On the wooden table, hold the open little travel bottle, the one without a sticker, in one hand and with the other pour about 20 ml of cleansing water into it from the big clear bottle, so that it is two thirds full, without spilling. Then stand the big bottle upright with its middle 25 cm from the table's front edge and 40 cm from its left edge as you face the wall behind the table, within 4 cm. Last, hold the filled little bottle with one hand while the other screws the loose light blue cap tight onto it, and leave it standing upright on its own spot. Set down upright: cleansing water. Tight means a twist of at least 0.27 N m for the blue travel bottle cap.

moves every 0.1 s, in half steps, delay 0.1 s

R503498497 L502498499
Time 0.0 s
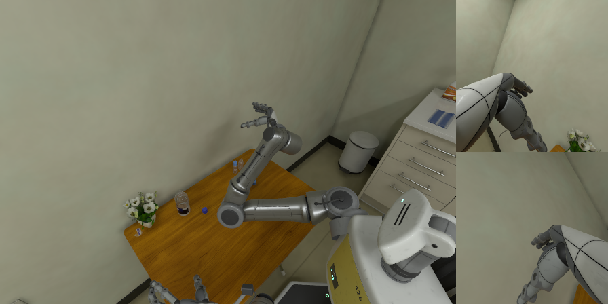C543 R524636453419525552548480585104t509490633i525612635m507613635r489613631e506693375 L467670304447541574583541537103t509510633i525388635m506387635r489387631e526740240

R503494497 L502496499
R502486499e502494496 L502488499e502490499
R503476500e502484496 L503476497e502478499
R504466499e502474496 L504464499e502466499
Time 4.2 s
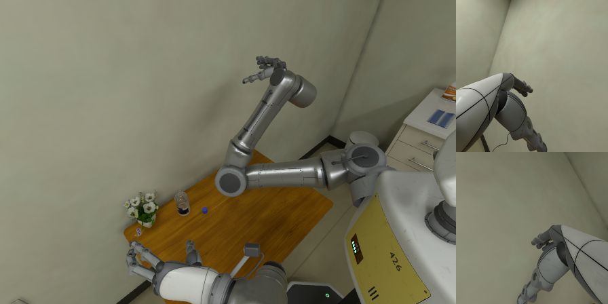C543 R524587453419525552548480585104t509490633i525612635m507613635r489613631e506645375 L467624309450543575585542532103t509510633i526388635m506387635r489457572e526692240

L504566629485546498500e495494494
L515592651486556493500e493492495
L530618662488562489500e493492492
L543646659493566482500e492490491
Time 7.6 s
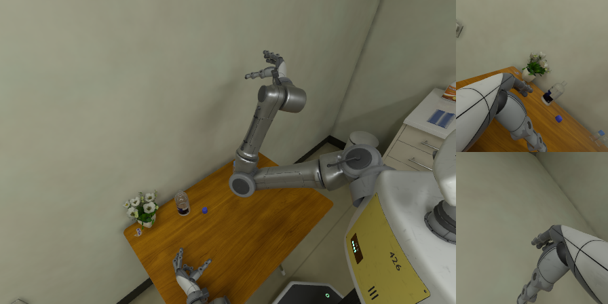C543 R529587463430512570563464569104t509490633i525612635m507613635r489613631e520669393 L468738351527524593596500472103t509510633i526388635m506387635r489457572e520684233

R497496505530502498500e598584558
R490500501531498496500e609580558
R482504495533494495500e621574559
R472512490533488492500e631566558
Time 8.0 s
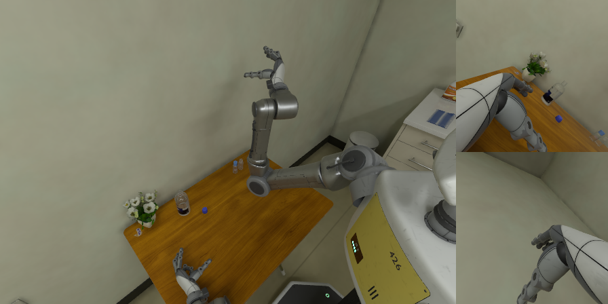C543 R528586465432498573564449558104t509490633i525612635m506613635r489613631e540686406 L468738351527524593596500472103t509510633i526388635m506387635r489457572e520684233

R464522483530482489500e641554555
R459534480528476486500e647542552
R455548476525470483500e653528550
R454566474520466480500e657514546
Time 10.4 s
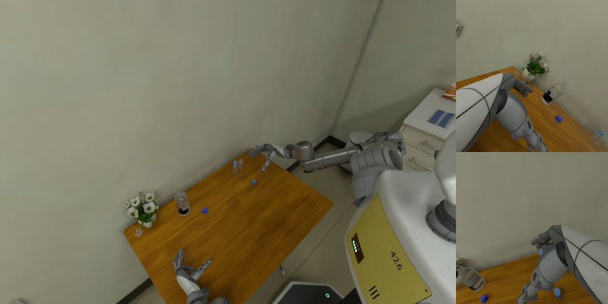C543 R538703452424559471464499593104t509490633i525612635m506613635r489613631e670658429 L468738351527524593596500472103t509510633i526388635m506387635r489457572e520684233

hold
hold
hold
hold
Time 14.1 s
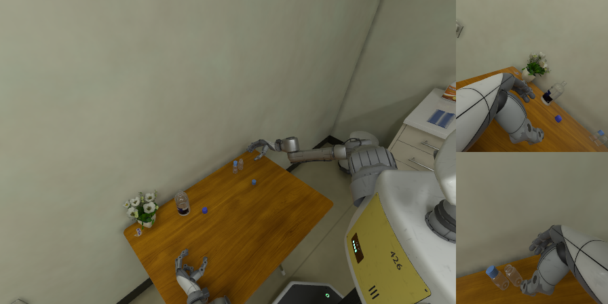C543 R538733498424559471464499593066t512510634i525592636m506592635r489592631e647673437 L468738351527524593596500472065t512490634i526409635m507408635r489457571e520684233

R473518487t501507500i500493500m500493500r500493500
R463526482499500498500t502510500i500491500m500490500r500490500
R459530480t501504500i500495500m500495500r500495500
R458530479t501503500i500495500m500495500r500495500
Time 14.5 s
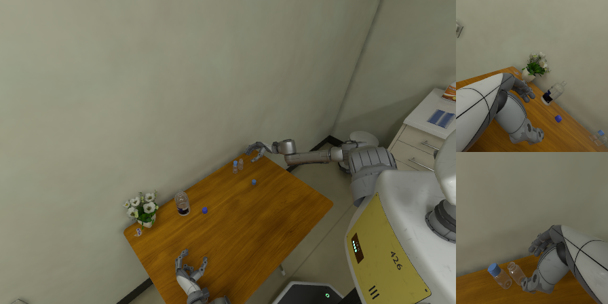C543 R534736497424559471464500593056t513515634i525587636m506587635r489587631e643677436 L468738351527524593596500472065t512490634i526409635m507408635r489457571e520684233

R458530479t500503500i500496500
R464526483
R473520487t500503500i500498500m500499500
R485510492t500499500
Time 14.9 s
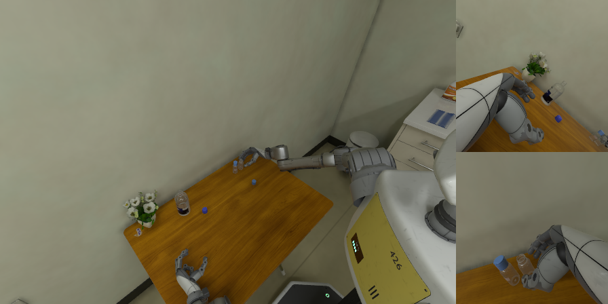C543 R524744492425559471464500593043t514521634i525580636m506580635r489581631e635683435 L468738351527524593596500472065t512490634i526409635m507408635r489457571e520684233

Rt500501500i500498500m500499500
Ri501500500m501500500
Rt500501500i500501500m501500500
Ri500498500m500498500r500498500
Rt501504500i500494500m499495500r500495500
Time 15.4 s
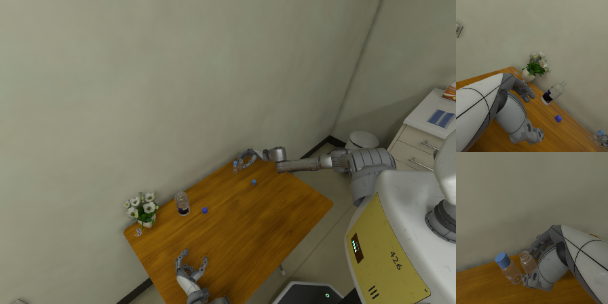C543 R522746492425559471464500593041t514522634i525579636m507579635r489581631e634685434 L468738351527524593596500472065t512490634i526409635m507408635r489457571e520684233

Rr500495500
Ri500494500m500495500r500495500
Rt500503500i500494500m500495500r500495500
Rt500503500i500494500m500495500r500495500
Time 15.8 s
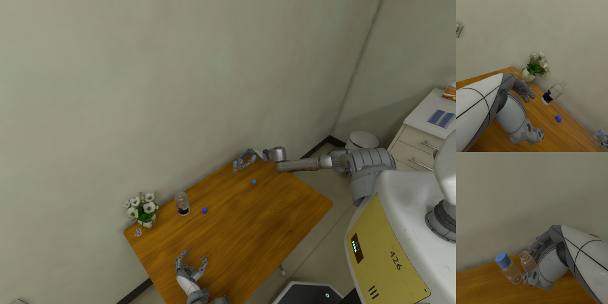C543 R521746492425559471464500593032t514525634i525573636m506574635r489575631e634685434 L468738351527524593596500472065t512490634i526409635m507408635r489457571e520684233

Rt501503501i500494500m500495500r500495500
Rt501504500i500494500m500495500r500495500
Rt500499500i500499500m500495500r500495500
Rt501504499i499497499m500499499r500494500
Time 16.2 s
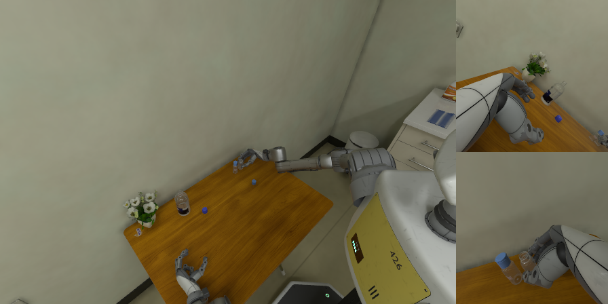C543 R522746492425559471464500593025t515527635i525567636m506569636r489570631e634685434 L468738351527524593596500472065t512490634i526409635m507408635r489457571e520684233

Rt501511498i499494498m500499499r500494500
Rt502518496i499491497m500498498
R503494497t502519495i499490496m500496498
R507480499t502518495i498489496m500494498r500499500
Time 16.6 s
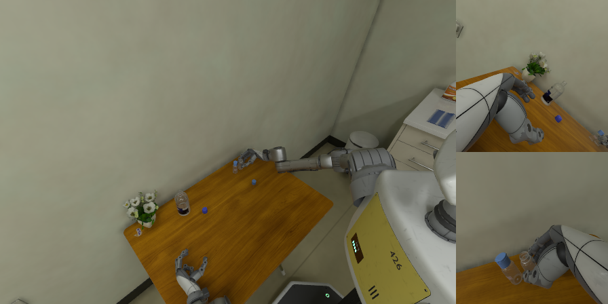C543 R522746492425559471464500593023t515528634i525566636m506568635r489562631e634685434 L468738351527524593596500472065t512490634i526409635m507408635r489457571e520684233

R513462499t501517496
R520440493498500501500t501516496i498489497
R521424479t501516496
R508442442501496502500t501517496
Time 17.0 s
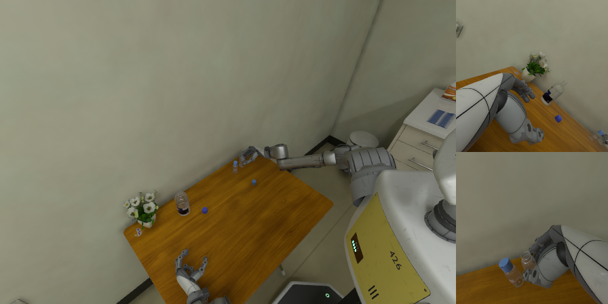C543 R524739491425559471464501593022t515529634i525566636m506568635r489561631e639680436 L468738351527524593596500472065t512490634i526409635m507408635r489457571e520684233

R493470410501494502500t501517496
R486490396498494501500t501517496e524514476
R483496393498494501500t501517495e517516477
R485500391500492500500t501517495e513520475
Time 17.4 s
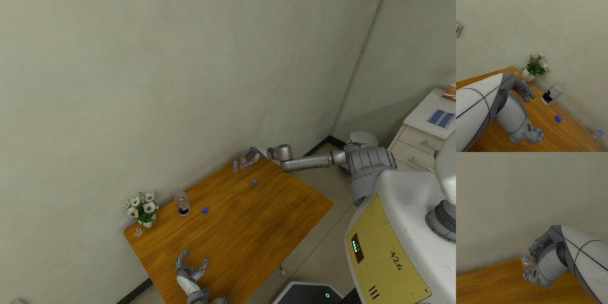C543 R524731478425559470462500593022t515529634i525566636m506568635r489561631e647677433 L468738350527524593596500472065t512490634i526409635m507408635r489457571e520684233

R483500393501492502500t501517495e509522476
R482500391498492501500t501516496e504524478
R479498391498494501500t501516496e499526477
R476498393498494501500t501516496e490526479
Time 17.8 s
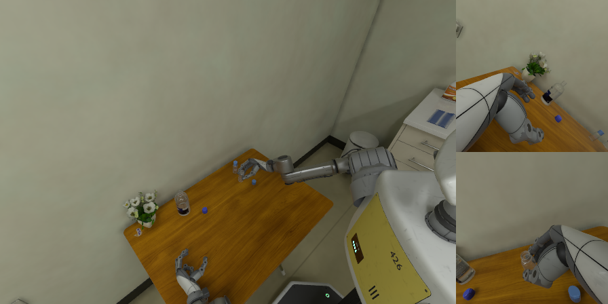C543 R520731452427559466458500591022t515529634i525566636m506568635r489561631e650682428 L468738351527524593596500472065t512490634i526409635m507408635r489457571e520684233

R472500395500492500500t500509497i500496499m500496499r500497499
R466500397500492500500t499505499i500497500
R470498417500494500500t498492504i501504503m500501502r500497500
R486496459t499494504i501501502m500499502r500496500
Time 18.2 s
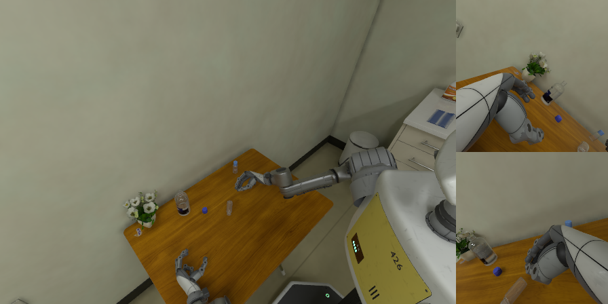C543 R513731430428559463454500589000t518544631i524556633m506561633r489559631e647688423 L468738351527524593596500472065t512490634i526409635m507408635r489457571e520684233

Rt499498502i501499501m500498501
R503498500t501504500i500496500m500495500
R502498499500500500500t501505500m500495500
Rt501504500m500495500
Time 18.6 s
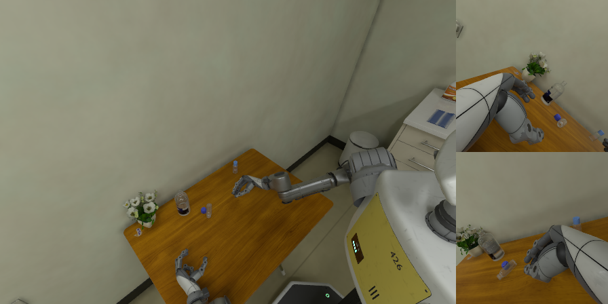C543 R511731425429559462453500588003t517539634i525557635m506560635r489555631e646690422 L468738351527524593596500472065t512490634i526409635m507408635r489457571e520684233

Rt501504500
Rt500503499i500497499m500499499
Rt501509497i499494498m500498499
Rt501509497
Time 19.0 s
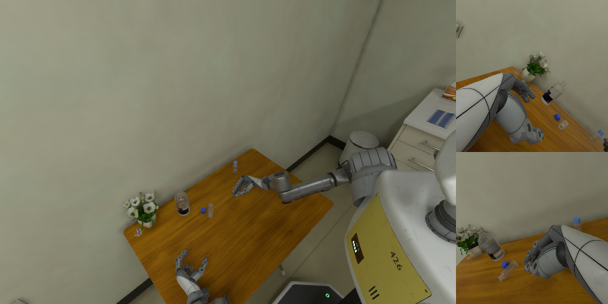C543 R511731424429559462453500588000t517543634i525556636m506555635r489555631e646690422 L468738351527524593596500472065t512490634i526409635m507408635r489457571e520684233

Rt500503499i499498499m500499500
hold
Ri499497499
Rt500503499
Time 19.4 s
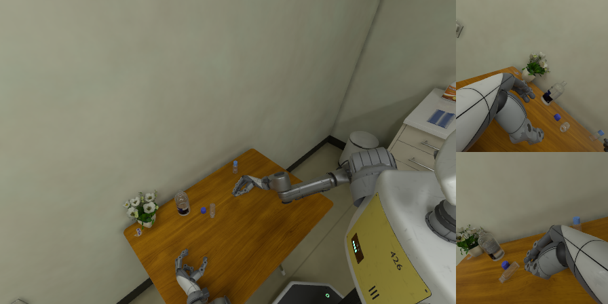C543 R511731424429559462453500588000t518544634i525555635m506554635r489555631e646690422 L468738351527524593596500472065t512490634i526409635m507408635r489457571e520684233

Rt500503499
Rt500503499
Rt500502500i500499500m500501500
Rt498492502i502513503m500508502r500497498
Rt496478504i502534504m501524505r500486484
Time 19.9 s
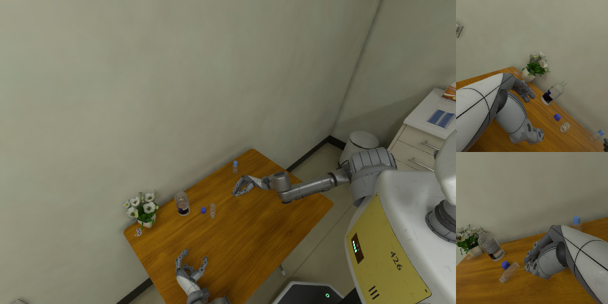C543 R511731424429559462453500588000t517544634i525556636m506555635r489555631e646690422 L468738351527524593596500472065t512490634i526409635m507408635r489457571e520684233

Rt493458501i501544501m501543503r500482461
Rt493457498i499537498m500542500r501491451
Rt495469496i498520497m499533496r501501463
Rt498484496i499514497
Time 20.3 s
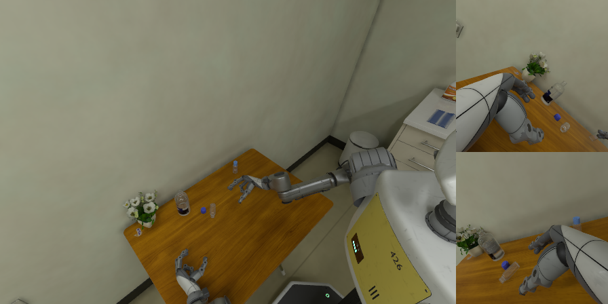C543 R511731425429559462453500588084t510500636i526600638m507601638r489538584e646690422 L468738351527524593596500472065t512490634i526409635m507408635r489457571e520684233

Ri500510497r500502495
Ri500506498r499502497
R500498497503500500500t500502500i500501499m500498499r499502497
R496498495507496496500t501506501i500497500m500494500r500502498
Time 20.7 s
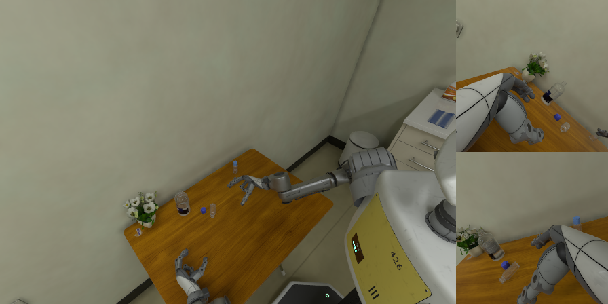C543 R511731425429559462453500588104t509490633i525609636m506612636r489542573e646690422 L468738351527524593596500472065t512490634i526409635m507408635r489457571e520684233

R490498495513492494500t501509501i500494500m500491500
R486498493521488490500t502510500i501495498m500490500
R481498490526484488500t502510500m500489500
R478500487528482486500t502510500i500496499m500489500
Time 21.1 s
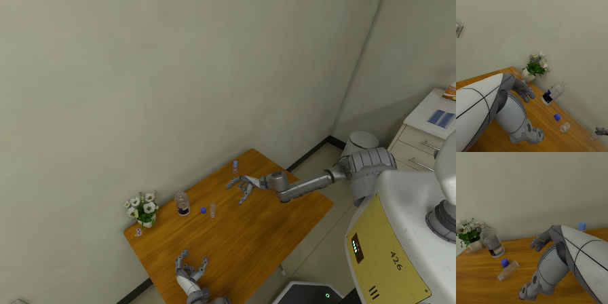C543 R509732424435567465447492584083t511502634i526600636m506601635r490543572e642688427 L468738351527524593596500472065t512490634i526409635m507408635r489457571e520684233

R478500487528482486500t502510500i500494500m500489500
R480500489529482485500t502511500i500491500m500489500e444462554
R480498489529482485500t502511500i500489500m501490500
R477498488529482485500t502510500i500489500m501495500
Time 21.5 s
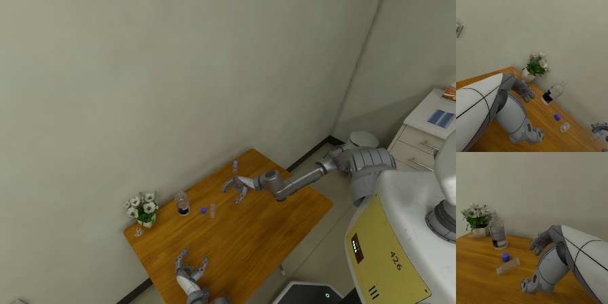C543 R504733422447580473435481574059t513514634i526592635m506587635r490543572e632682437 L468738351527524593596500472065t512490634i526409635m507408635r489457571e520684233

R478500487529482485500t500502500i500489500m500495500
R478500487528482483500t500502500i500495500m500496500
R478500487528482483500t500498500i500499500m500499500
R478500487529482485500t500504500i500499500m500498500r500500499
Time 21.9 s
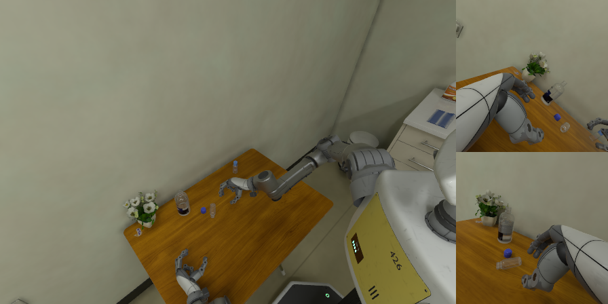C543 R499734420459590485424475560045t514520634i526581635m507580635r490543572e620676445 L468738351527524593596500472065t512490634i526409635m507408635r489457571e520684233

R478502487529482485500t500499500m500499500r499500500e439480519
R478502487529482485500t500501500i500499500e437482516
R480500489529484485500t500506499i500496499m500496499r500500499e440486510
R480500486529482485500t500501500i500499500m499500500r501500500e441490506
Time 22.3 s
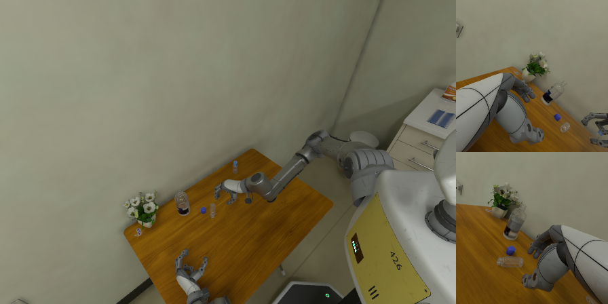C543 R495735418470595501414473543043t514521634i526580635m507579635r489543571e608672449 L468738351527524593596500472065t512490634i526409635m507408635r489457571e520684233

R480500486529482485500t500502500i500499500m500499500e443494502
R478502487529482485500t500498501m500502501r500500501e443496499
R477504486528482486500m500501500e444498496
R478504484528482486500t500499500m500501500
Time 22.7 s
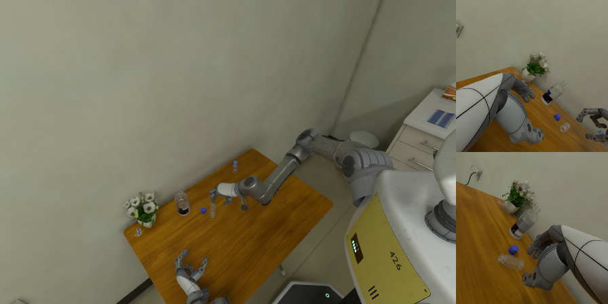C543 R490736417479596519407475526040t514523634i526579635m507579636r489543571e596670449 L468738351527524593596500472065t512490634i526409635m507408635r489457571e520684233

R480502486529482485500
R480502486529482485500
R480504486528484486500
R483504486525486486500
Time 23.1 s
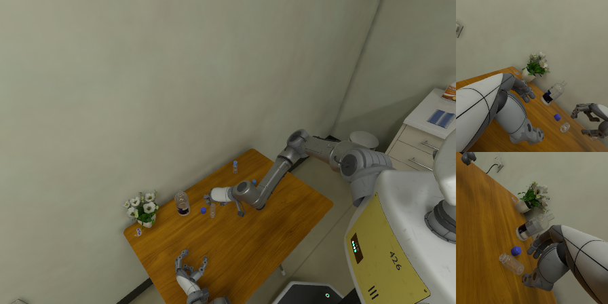C543 R486737415485592535402480510041t514522634i526579635m507579635r489544572e586671448 L468738351527524593596500472065t512490634i526409635m507408635r489457571e520684233

R485502489522486489500
R489500491516490491500
R495500494509494495500
hold
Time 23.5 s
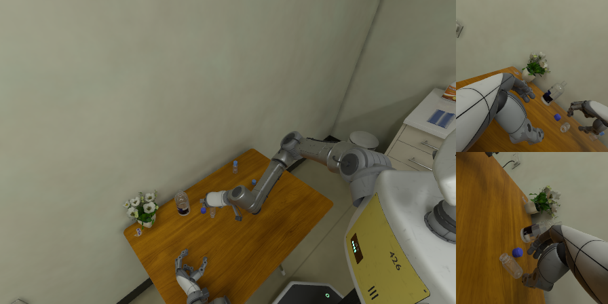C543 R483738413489586549401489497041t514522634i526579635m507579635r489544572e578672445 L468738351527524593596500472065t512490634i526409635m507408635r489457571e521684233

hold
R503512497500500500500
R502528499
R502538499e494518487
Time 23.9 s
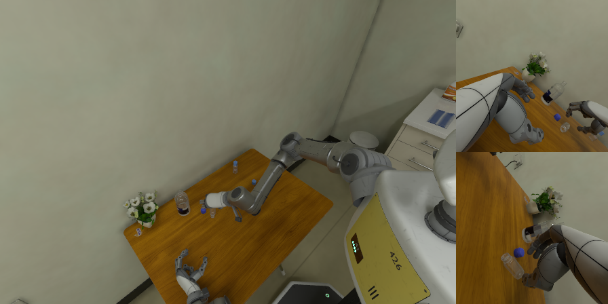C543 R483739413489586550401489497041t514522634i526579635m507579635r489544572e577672445 L468738351527524593596500472065t512490634i526409635m507408635r489457571e521684233

R502542499
R503538497
R503528497
R503520497
